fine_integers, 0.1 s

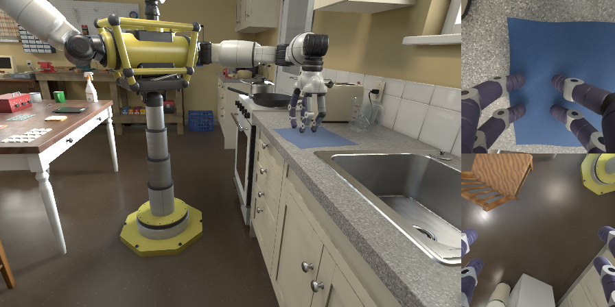R 385 -813 1338, 0 0 -100, 0 100 0, 202, tips 29 -117 235, 29 116 235, -29 116 235, -29 -116 235. L 829 373 937, 0 0 -100, 92 -39 0, 44, tips 30 35 234, 29 -35 235, -29 -35 235, -29 35 235. Camera 1513 -587 1246, -73 57 -38, 61 79 3
38476,-81251,133759,-7,31405,21,20170,2947,-11664,23463,2948,11639,23471,-2948,11639,23471,-2948,-11642,23470,82851,37282,93743,26204,17311,40,4387,2974,3464,23440,2948,-3482,23505,-2948,-3469,23451,-2948,3470,23473

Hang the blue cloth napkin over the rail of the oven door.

38454,-81292,133735,-6,31418,-4,20170,2948,-11659,23465,2948,11634,23473,-2948,11634,23473,-2948,-11634,23473,82875,37286,93327,26194,17295,-18,4351,2975,3474,23439,2948,-3494,23499,-2948,-3481,23445,-2948,3481,23467
